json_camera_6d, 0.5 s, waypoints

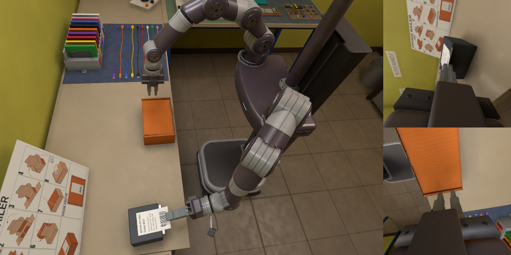R -181 -166 1062, -14 56 81, -98 5 -21, 18. L -79 319 823, -96 27 0, 14 50 85, 0. Base. Camera 1709, 10 -55 -83
{"right": {"position": [-0.181, -0.166, 1.062], "rotation": [0.163, 0.824, -0.542, -0.976, 0.055, -0.210], "gripper": 0.018}, "left": {"position": [-0.079, 0.319, 0.823], "rotation": [-0.234, -0.821, 0.521, 0.143, 0.500, 0.854], "gripper": 0.000}, "base": [0.000, 0.000, 0.000]}

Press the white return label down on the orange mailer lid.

{"right": {"position": [-0.194, -0.170, 1.059], "rotation": [0.159, 0.831, -0.533, -0.980, 0.067, -0.188], "gripper": 0.018}, "left": {"position": [-0.075, 0.283, 0.787], "rotation": [-0.228, -0.825, 0.517, 0.142, 0.497, 0.856], "gripper": 0.000}, "base": [-0.001, 0.000, 0.000]}
